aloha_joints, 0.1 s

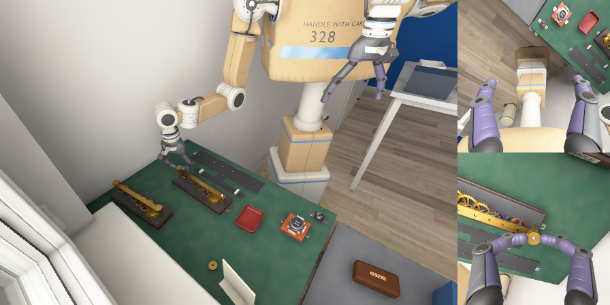R joints 2 9 46 94 23 -102 43, 213 -554 888, -1 0 -100, -37 -93 0, 17, tips 0 -17 130, 0 17 130. L joints 118 -14 -93 91 -79 27 -73, 283 -29 1191, 0 0 -100, 0 -100 0, 126, tips 0 75 146, 0 -74 147. Torso joints 671. Base. Camera 800 -383 1448, -77 2 -64, 5 100 -2
[2.058, -0.251, -1.630, 1.580, -1.376, 0.466, -1.278, 1.00, 0.000, 0.075, 0.146, 0.000, -0.074, 0.147, 0.029, 0.150, 0.804, 1.635, 0.395, -1.780, 0.751, 0.14, 0.000, -0.017, 0.130, 0.000, 0.017, 0.130, 0.671, 0.000, 0.000, 0.000]

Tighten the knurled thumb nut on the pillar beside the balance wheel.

[2.058, -0.251, -1.631, 1.580, -1.376, 0.466, -1.278, 1.00, 0.000, 0.075, 0.146, 0.000, -0.074, 0.147, 0.021, 0.181, 0.742, 1.615, 0.573, -1.792, 1.072, 0.02, 0.000, -0.002, 0.121, 0.000, -0.006, 0.116, 0.671, 0.000, 0.000, 0.000]
